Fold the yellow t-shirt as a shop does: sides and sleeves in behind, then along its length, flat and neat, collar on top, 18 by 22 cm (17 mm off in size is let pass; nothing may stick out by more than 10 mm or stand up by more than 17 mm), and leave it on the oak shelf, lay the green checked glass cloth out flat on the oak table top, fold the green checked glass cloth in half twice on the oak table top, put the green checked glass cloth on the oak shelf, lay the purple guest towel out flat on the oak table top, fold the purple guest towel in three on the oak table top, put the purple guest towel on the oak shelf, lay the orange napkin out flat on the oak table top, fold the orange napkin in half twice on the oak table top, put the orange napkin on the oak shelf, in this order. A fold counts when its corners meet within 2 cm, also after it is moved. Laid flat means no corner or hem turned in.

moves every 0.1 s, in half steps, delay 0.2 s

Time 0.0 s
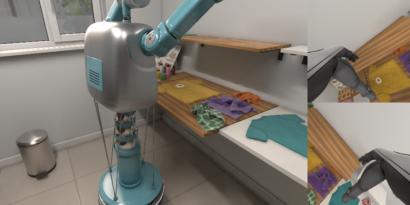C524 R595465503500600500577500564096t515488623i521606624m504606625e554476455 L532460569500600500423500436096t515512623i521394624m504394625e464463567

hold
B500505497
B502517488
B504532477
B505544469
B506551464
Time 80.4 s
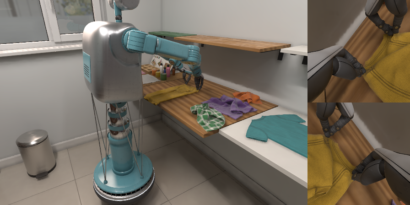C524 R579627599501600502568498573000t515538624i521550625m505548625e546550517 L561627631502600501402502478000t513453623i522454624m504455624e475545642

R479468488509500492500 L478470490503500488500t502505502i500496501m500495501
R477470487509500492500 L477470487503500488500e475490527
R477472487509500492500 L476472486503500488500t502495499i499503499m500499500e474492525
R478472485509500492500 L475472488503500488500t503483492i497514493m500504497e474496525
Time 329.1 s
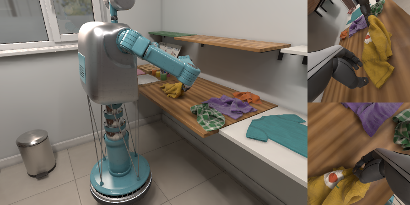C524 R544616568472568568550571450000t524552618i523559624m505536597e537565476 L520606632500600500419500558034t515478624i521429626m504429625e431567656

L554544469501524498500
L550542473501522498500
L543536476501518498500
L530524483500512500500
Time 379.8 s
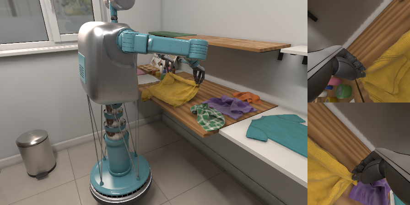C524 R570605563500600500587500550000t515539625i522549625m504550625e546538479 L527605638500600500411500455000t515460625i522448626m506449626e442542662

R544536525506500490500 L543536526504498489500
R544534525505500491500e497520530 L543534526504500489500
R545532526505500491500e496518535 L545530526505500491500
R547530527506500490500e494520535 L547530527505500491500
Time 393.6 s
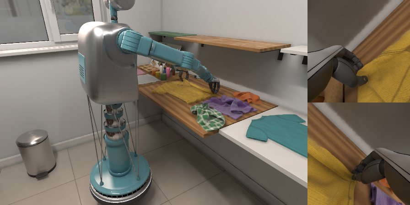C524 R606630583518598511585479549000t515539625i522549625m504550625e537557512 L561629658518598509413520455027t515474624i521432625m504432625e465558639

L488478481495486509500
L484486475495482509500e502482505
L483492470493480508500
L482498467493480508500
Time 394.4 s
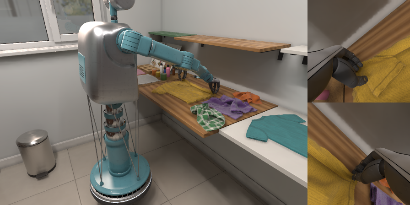C524 R606630583518598511585479549000t515539625i522549625m504550625e537557513 L555624648505600503425506434027t515474624i521432625m504432625e465553641

L484500475496484507500
L491500483497490505500
L496500491497494501500
L498500496
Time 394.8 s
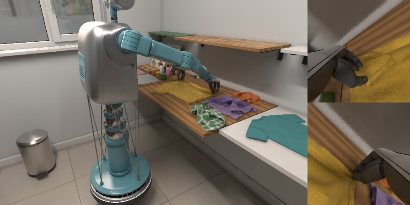C524 R606630583518598511585479549000t515539625i522549625m504550625e537557513 L551623642500600501434501425027t515474624i521432625m504432625e466553640

hold
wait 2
L500502500
L499504497
L498510496
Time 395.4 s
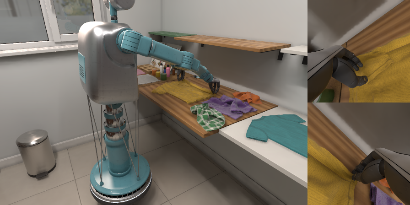C524 R606630583518598511585479549000t515539625i522549625m504550625e537557513 L550623641501600500436500423027t515474624i521432625m504432625e466553640

L496516495
L495520497
L495520497
L497518498
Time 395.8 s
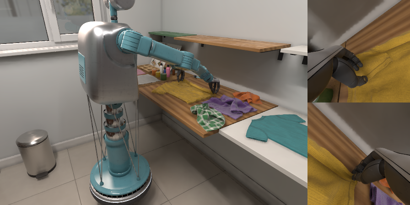C524 R606630583518598511585479549000t515539625i522549625m504550625e537557513 L550625640501600500436500424027t515474624i521432625m504432625e466554640

L498518499
L498514499
L500510500
L500506500
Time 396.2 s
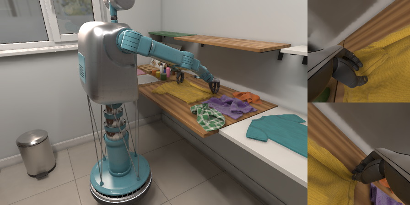C524 R606630583518598511585479549000t515539625i522549625m504550625e537557513 L549629640501600500436500424027t515474624i521432625m504432625e466557639

L500504500
hold
L500502500
hold
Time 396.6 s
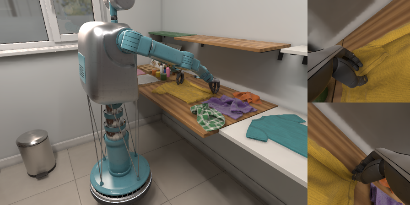C524 R606630583518598511585479549000t515539625i522549625m504550625e537557513 L549631640501600500436500424027t515474624i521432625m504432625e466557638

hold
Lt500499501i500503500m500503500
Lt500496501i500505500m500505500
Lt500496500m500505500
L498500499t500494500i500505500m500505500
Lt500495500i500505500m500506500
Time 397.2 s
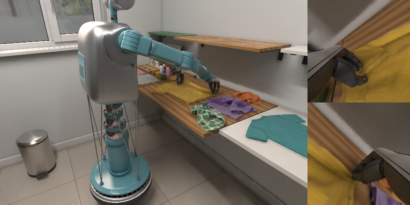C524 R606630583518598511585479549000t515539625i522549625m504550625e537557513 L549631640501600500436500424024t515473625i521434625m504434626e466558638

L500500500t500496500i500505500m500506500
Lt500495500i500505500m500506500
Lt500495500i500505500m500506500
Lt500495500i500506500m500506500
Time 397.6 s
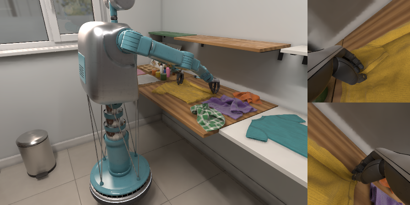C524 R606630583518598511585479549000t515539625i522549625m504550625e537557513 L549631640501600500436500423012t515467625i521440626m504441626e465558638

Lt500494500i500506500m500506500
Lt500494499i500506499m500507499
Lt499493500i500507499m500506499
Lt499492499
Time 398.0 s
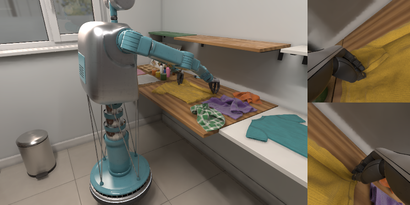C524 R606630583518598511585479549000t515539625i522549625m504550625e537557513 L549631640501600500436500424001t516463625i521446626m504448626e466558638

Lt500489497i499506498m501504498
Lt503474489i497516493m501510495
Lt505462479i496525487m502515491
Lt506458477i498528485m502516491
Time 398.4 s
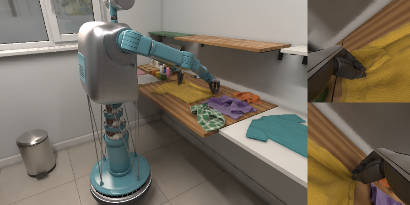C524 R606630583518598511585479549000t515539625i522549625m504550625e537557513 L549631640501600500436500424000t515461626i522448626m504450627e466558638

hold
L498500499t506459477
hold
L498500499
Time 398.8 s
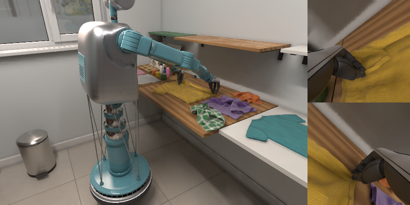C524 R606630583518598511585479549000t515539625i522549625m504550625e537557513 L549631640501600500436500424000t514460625i522450625m504451626e466558638

L499500497i496523487
hold
hold
hold
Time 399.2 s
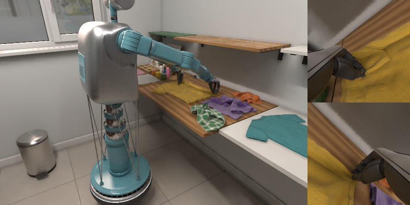C524 R606630583518598511585479549000t515539625i522549625m504550625e537557513 L549631639501600500436500424000t513459625i522453625m504451626e465558638

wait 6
L498496499e502492504
L498490499
L497486501
L497482498
L497480498
